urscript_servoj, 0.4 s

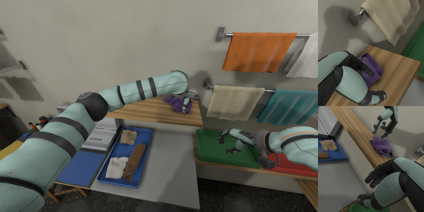R joints 25 72 -19 135 86 -69 54, 385 -200 382, 7 23 -97, 87 47 17, 24, tips 13 21 104, 18 58 105, 3 58 105. L joints 86 27 -62 79 86 -87 78, 547 -51 426, -4 -7 -100, -94 33 1, 21, tips 13 -16 104, 13 -63 105, 6 -37 62. Torso joints 400. Base. Head 9 36. Camera 86 12 768, 80 12 -59, 15 -99 0
servoj([0.4335, 1.2617, -0.3255, 2.3615, 1.4957, -1.2117, 0.9418]) # right
rq_move(178) # right
set_thumb([0.013, 0.021, 0.104]) # right
set_index([0.018, 0.058, 0.105]) # right
set_middle([0.003, 0.058, 0.105]) # right
servoj([1.5008, 0.4632, -1.0826, 1.3862, 1.5055, -1.5143, 1.3673]) # left
rq_move(189) # left
set_thumb([0.013, -0.016, 0.104]) # left
set_index([0.013, -0.063, 0.105]) # left
set_middle([0.006, -0.037, 0.062]) # left
set_torso([0.400])
set_base([0.000, 0.000, 0.0000])
set_head([0.1489, 0.6207])

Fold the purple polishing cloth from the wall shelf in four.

servoj([0.4375, 1.2606, -0.3277, 2.3640, 1.4948, -1.2147, 0.9471]) # right
set_index([0.017, 0.058, 0.105]) # right
servoj([1.5425, 0.2417, -1.0558, 0.9454, 1.4440, -1.3460, 1.1035]) # left
set_middle([0.005, -0.037, 0.063]) # left
set_head([0.1489, 0.6222])
